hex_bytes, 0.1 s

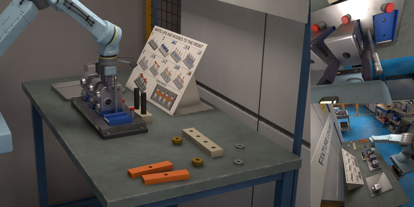R -165 569 1766, 0 100 0, 41 0 -91, 51. Base. Camera 707, 0 33 94, 100 0 0

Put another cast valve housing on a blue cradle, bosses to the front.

7F78008118008008006EE800800800
